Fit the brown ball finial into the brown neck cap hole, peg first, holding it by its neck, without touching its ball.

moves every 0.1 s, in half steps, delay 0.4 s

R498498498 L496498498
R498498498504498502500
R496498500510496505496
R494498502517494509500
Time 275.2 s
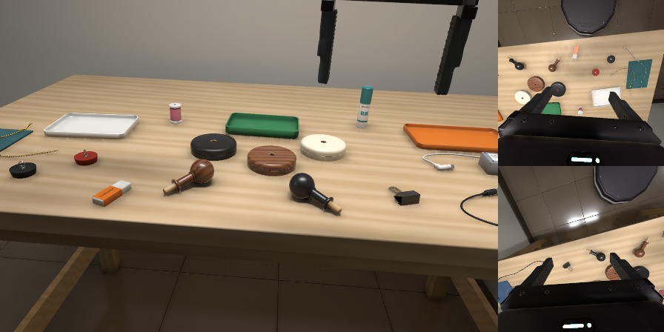C527 R537530350500600500404500527110e534431280 L448506393500600500404500527110e384408349

R492498503523494514491
R490500503527492518500
R488502507531490520496
R487502509527490518500
R487500509521492515500e506606468 L498500500
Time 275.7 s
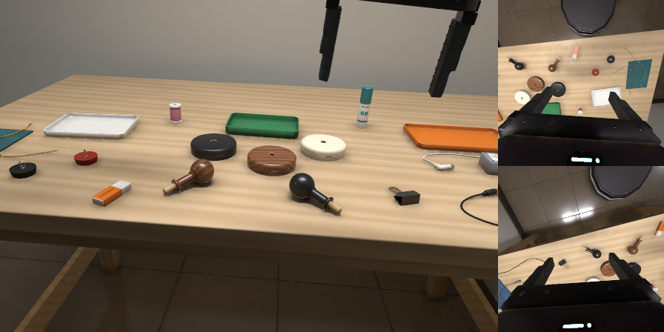C527 R537530350494599509403492523101e535434274 L447506393500600500404500527110e384408349

R488500507517494513500
R484504505515494515495
R480508505519492521500e491554489
R475506512522490526496e493516486
R473506518524490528500e499492490
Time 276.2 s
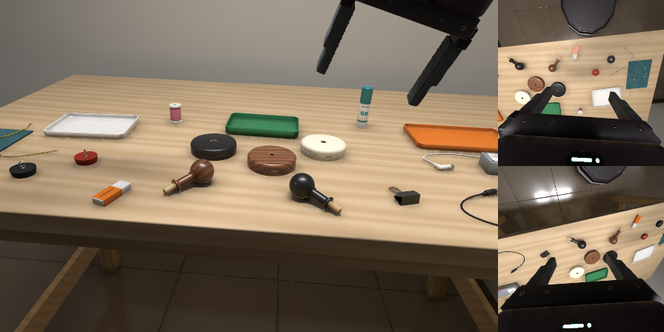C527 R534530354475592531405471510097e539459259 L448506393500600500404500527110e384408349

R472506524522490528495 L496498498
R468510526522488528500
R466510528522488528496e505502520
R464514528520488527500e500534530
R460514529522486526495e494560538
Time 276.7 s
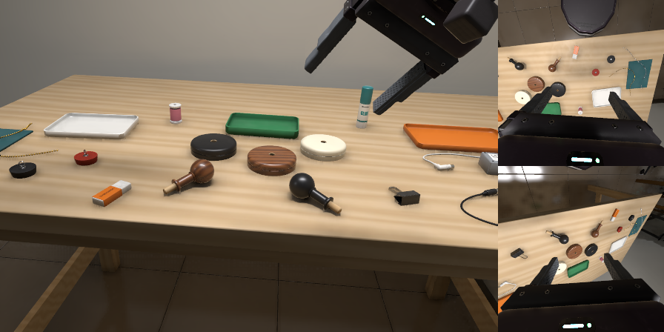C527 R528533358453576545414449495083e537476256 L448506393500600500404500527110e384408349

R450518535525484524500
R439524540527480522496
R431530546529470512500
R425534547534464500495
R425532541535458490500
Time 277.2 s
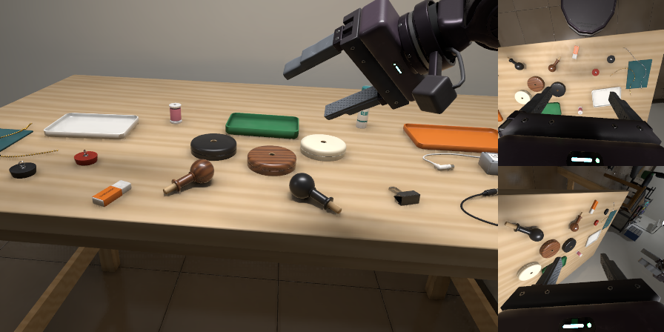C527 R520536366432553550430433475074e537481262 L448506393500600500404500527110e384408349

R432532530533456480496e489488602
R445526520532458474500e494468588
R453526509526460472496e493468578
R458524505524460471500e487468571
R464520504524460471495e486468565
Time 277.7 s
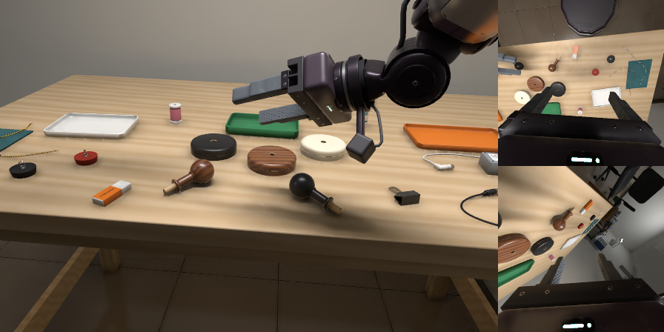C527 R500546379413534535451444433061e533494285 L448506394500600500404500527110e384408349

R470518504522460469500
R470518502520462469496
R472518498518462471500
R474516496518462471500
R478514499518462471500
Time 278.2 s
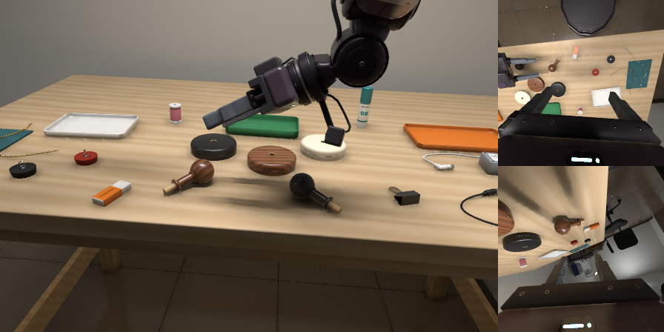C527 R489553382415551511473475407052e530485304 L448506393500600500404500527110e384408349

R480514497516462471500
R482512497516462471500
R482512497514462471497
R484512495514462471500
R484512495514462471500
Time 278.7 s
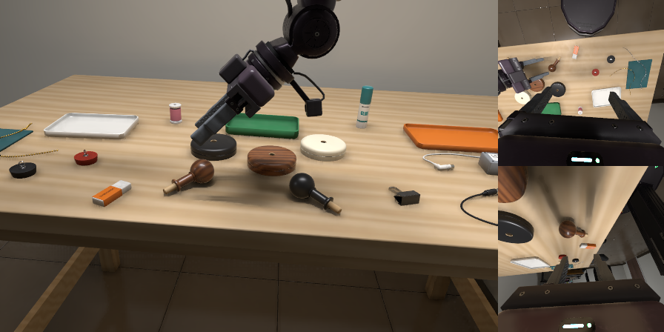C527 R483558382429570495502495400048e526479315 L448506393500600500404500527110e384408349

R486510497514462471500e478468537
R488508497512464473500e476462534
R490506497510468475500
R492506497509472479500
R494504498507480484500
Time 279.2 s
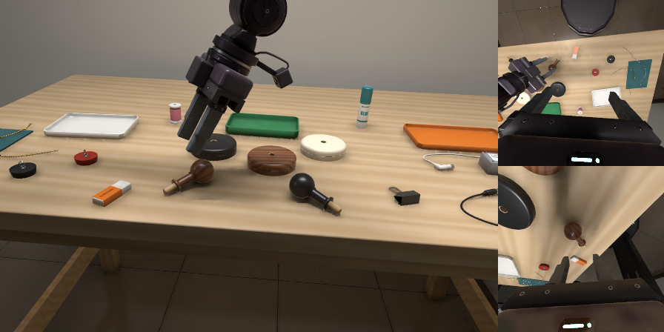C527 R479562382455588485538504408045e522474323 L448506393500600500404500527110e384408349

R496502498505488488500
R496500498502494494500
R496498498500496498500
hold
hold
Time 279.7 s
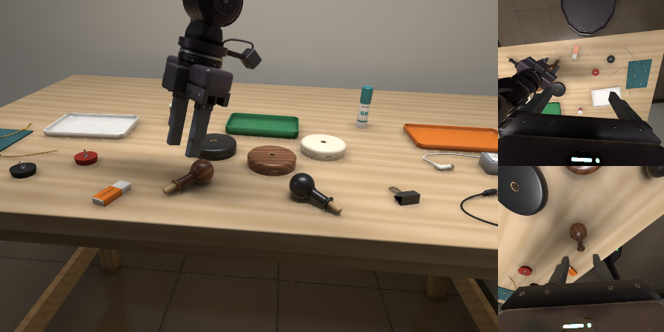C527 R477564381479596484563501423045e517467329 L448506394500600500404500527110e384408349

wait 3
R496498496
hold
R496498496
hold
hold
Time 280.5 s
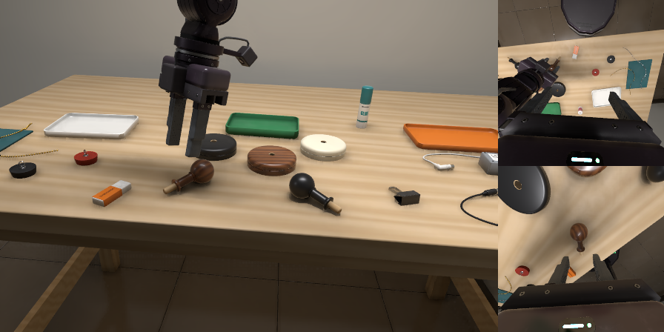C527 R477564381482597484566500425045e516466330 L448506393500600500404500527110e384408349

R498514500
R500534500500500498500
R500548500
R498550502
R498542500
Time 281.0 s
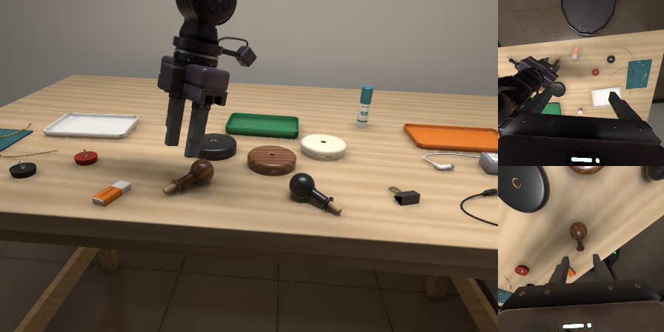C527 R477564381482597484566500425045e516466329 L448506393500600500404500527110e384408349

R498530498
R498520498
R498512498
R498504498
hold
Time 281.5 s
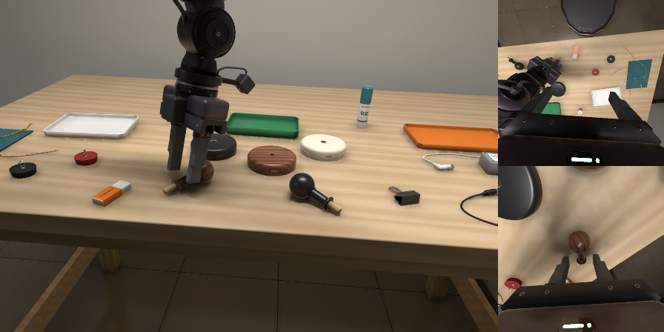C527 R477576382483597484566499425045e513473332 L448506394500600500404500527110e384408349

hold
R498498498502500500460
R498498498502500500460
R498498498500500500460
hold
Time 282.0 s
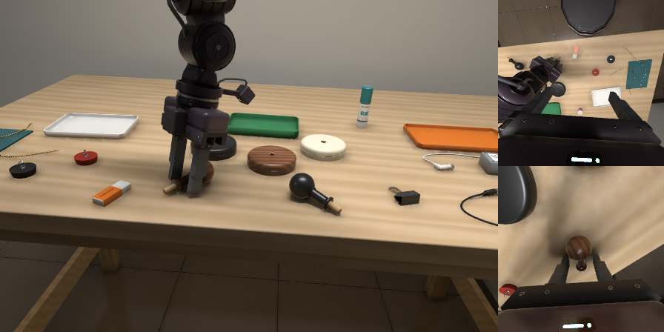C527 R477580381483597484566500425045e512475332 L448506393500600500404500527110e384408349

R498498498500500500469
hold
hold
hold
hold
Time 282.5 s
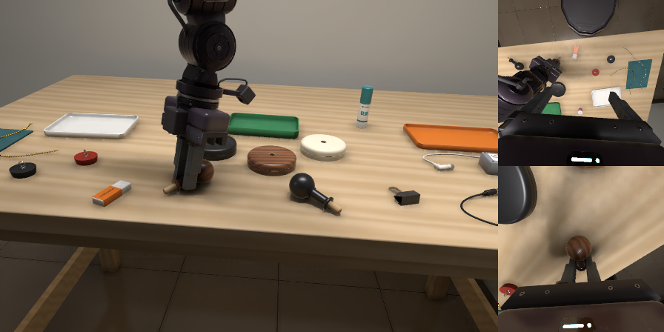C527 R477580381483597485566500425014e513475332 L448506393500600500404500527110e384408349

hold
R498478500
R502454502502500498500
R510436505507500492500
R515430509513500485500
R521438513519498479500
R527450516524498475500e515460489
R531460520526498474500
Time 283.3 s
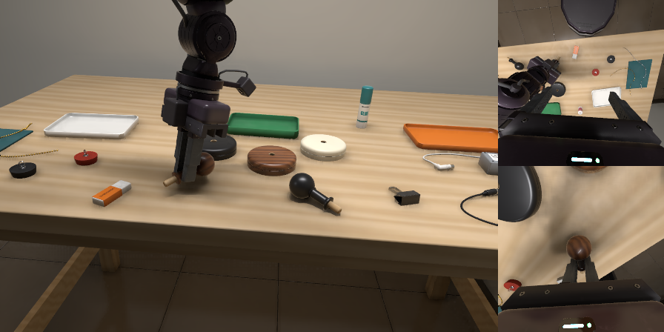C527 R477577382483597485566500425013e514472331 L448506394500600500404500527110e384408349

R531468522526498472500
R533474520526498472500
R535476522526498474500
R537482522526498474500
R536486524526498472500
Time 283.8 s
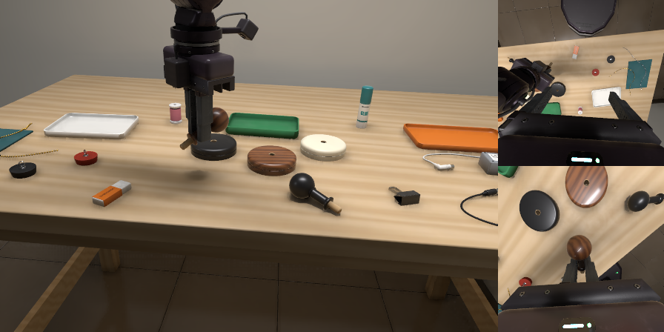C527 R484561386500600502567502426013e520461326 L448506393500600500404500527110e384408349

R536492524524498471500
R536494524524498471500
R537498522526498472500
R537502522526500474500
R537506520526500474500
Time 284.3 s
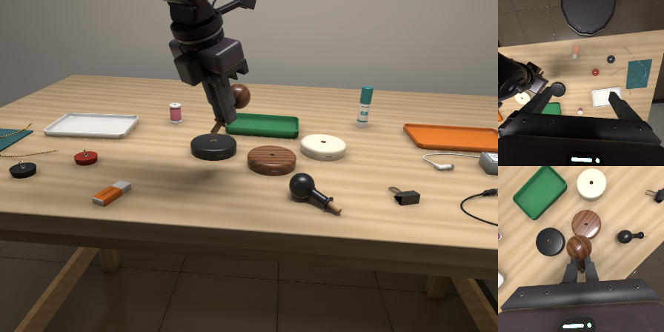C527 R495555393527592530569503428013e521458324 L448506393500600500404500527110e384408349

R533508520526498472500e485514521
R529510518526498472500e481522517
R527510518524498471500e485536511
R523514514522500475500e489538513
R517514509519500479500
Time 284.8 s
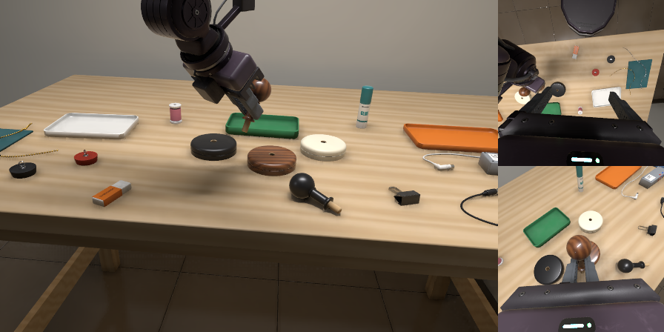C527 R506555400548572550571502429013e520460326 L448506393500600500404500527110e384408349

R512512507513500485500
R508512505509500491500
R504508502504500494500
hold
R498500498
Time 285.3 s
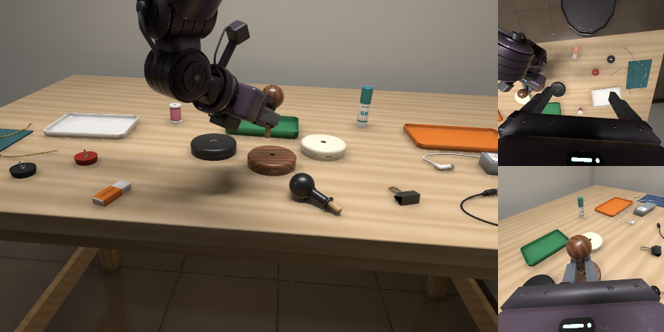C527 R513559405561548563571500430013e516468330 L448506393500600500404500527110e384408349

hold
hold
hold
R498500498
R498504500502498500500
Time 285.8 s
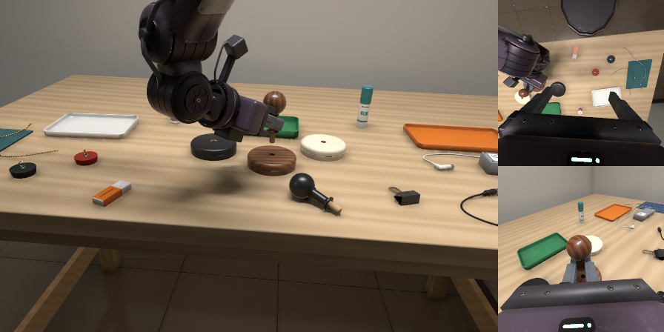C527 R515561406564541565571500430013e514470331 L448506393500600500404500527110e384408349

R498506500
R498506500
R498510498
R498510498
R498508498
R498508498
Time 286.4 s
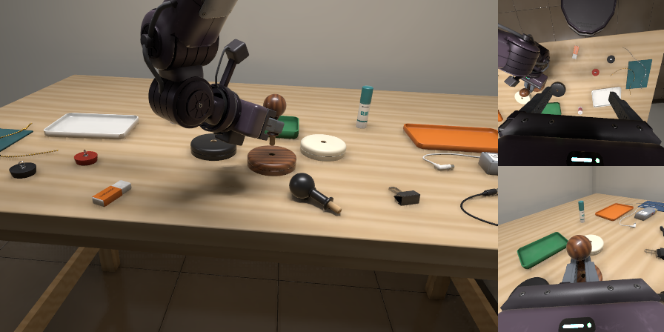C527 R515563407563540566572500431013e513470332 L448506393500600500404500527110e384408349

R498508498
R498506498
R496504498
R496504498
R498506500
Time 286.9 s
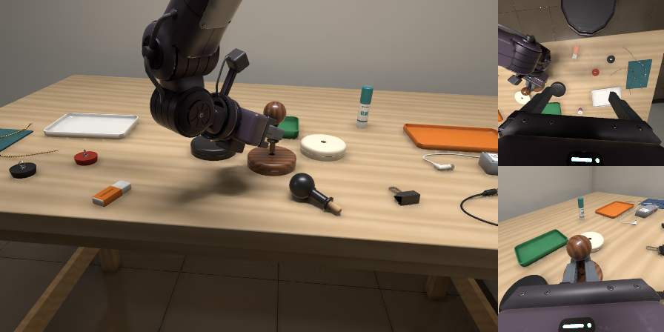C527 R515566406563540566572500431013e512472333 L448506393500600500404500527110e384408349

R498508500
R498510498
R498508498
R496508498
R496508498
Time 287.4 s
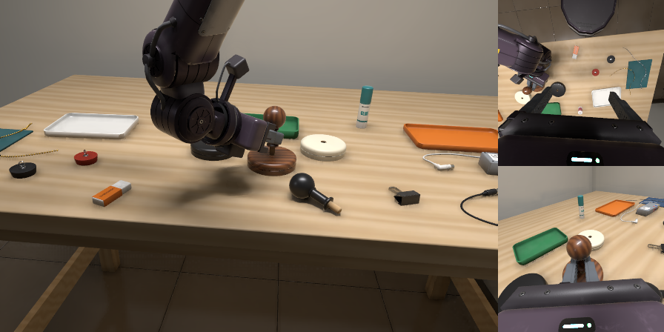C527 R515568407563540566572500431013e511473333 L448506393500600500404500527110e384408349

R498508498
R498508498
R498508498
R498508498
hold
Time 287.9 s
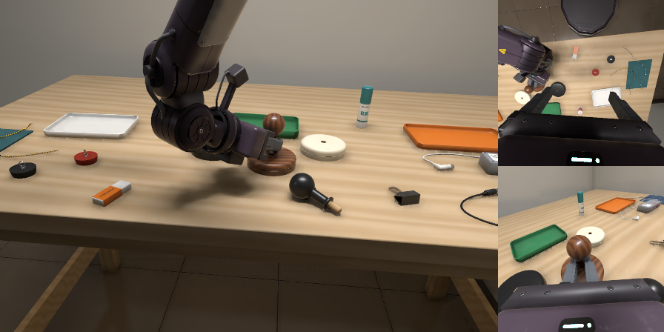C527 R515571407563540566572500431013e509475334 L448506393500600500404500527110e384408349

hold
R498504498
R498502498498500500533
R498500498
hold
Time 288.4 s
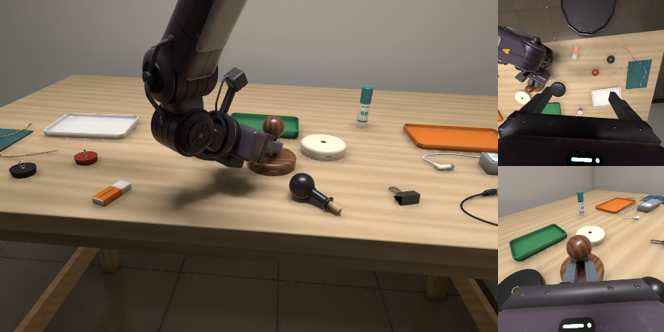C527 R515572407564539566572500431013e508476334 L447506393500600500404500527110e384408349

hold
hold
hold
hold
R491492491
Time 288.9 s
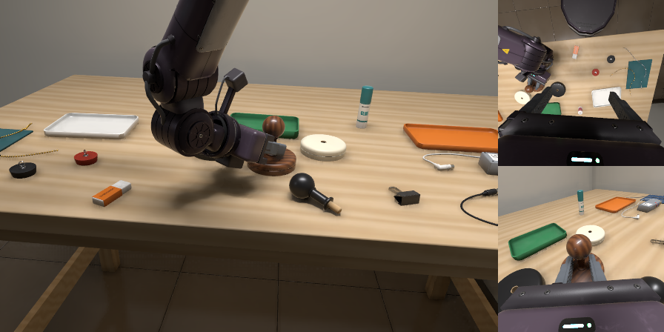C527 R515573407564540566572500431037e509476334 L448506394500600500404500527110e384408349

R481486481
R472478472
R464474464
R461464459
R458456461
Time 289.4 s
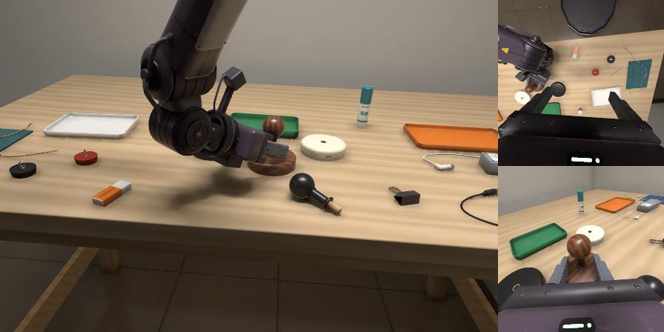C527 R514572405564540566572499431046e509476334 L448506394500600500404500527110e384408349

R464446466
R470442472
R479448481
R487460487
R492478493
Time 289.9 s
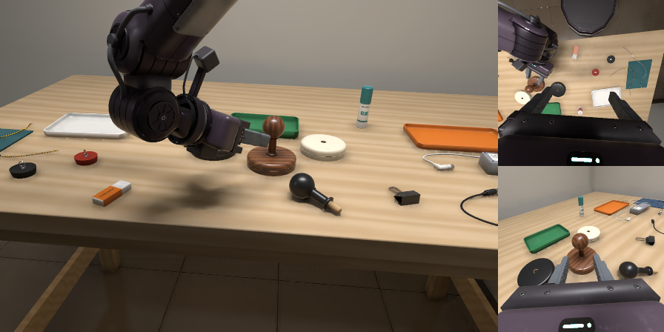C527 R504562395563540566572500431046e516479327 L448506393500600500404500527110e384408349

hold
R496498500502500500500
hold
hold
hold
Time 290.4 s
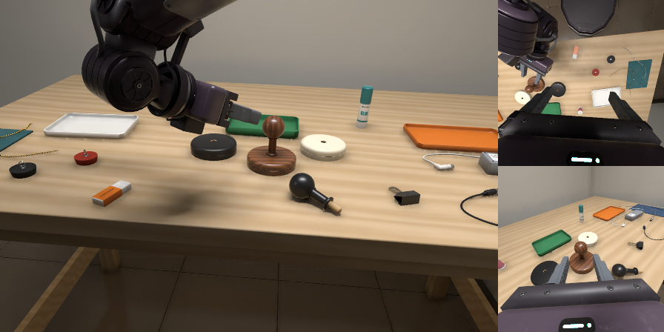C527 R501552392564540566572500431046e523487316 L448506393500600500404500527110e384408349

hold
hold
hold
hold
hold
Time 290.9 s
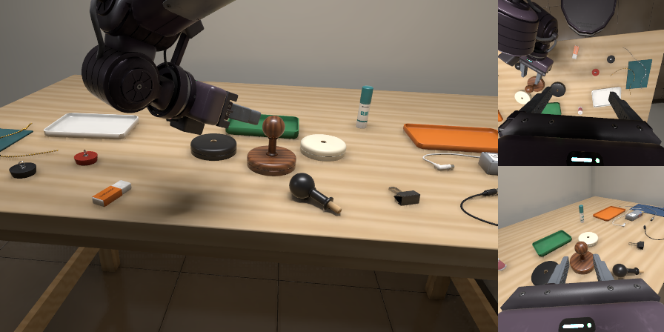C527 R501552392563540566572500431046e523486317 L448506393500600500404500527110e384408349

hold
hold
hold
hold
hold
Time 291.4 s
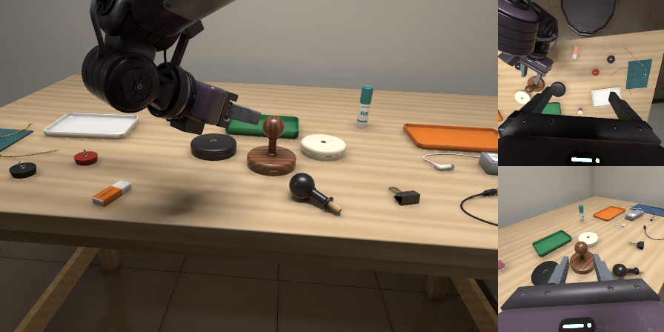C527 R501552392564540566572500431046e523486317 L448506393500600500404500527110e384408349

done
